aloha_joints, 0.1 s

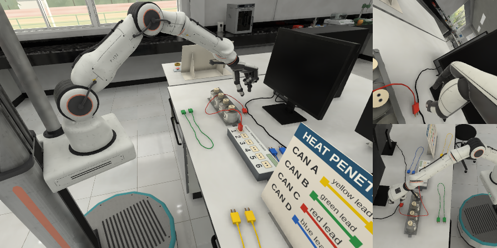R joints -3 48 71 -39 25 11, 883 -1 122, 10 -29 -95, 99 12 6, 24, tips 21 35 176, 22 98 178, 9 62 105, -14 57 94, -30 56 85. Torso joints 533. Camera 75 -687 590, 42 71 -56, 85 -53 -4
[-0.057, 0.834, 1.237, -0.684, 0.442, 0.189, 0.18, 0.021, 0.035, 0.176, 0.022, 0.098, 0.178, 0.009, 0.062, 0.105, -0.014, 0.057, 0.094, -0.030, 0.056, 0.085, 0.533]

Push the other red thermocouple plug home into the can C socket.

[-0.085, 0.929, 1.055, -0.796, 0.707, 0.368, 0.17, 0.021, 0.035, 0.176, 0.021, 0.098, 0.178, 0.009, 0.061, 0.105, -0.014, 0.057, 0.094, -0.030, 0.056, 0.085, 0.533]
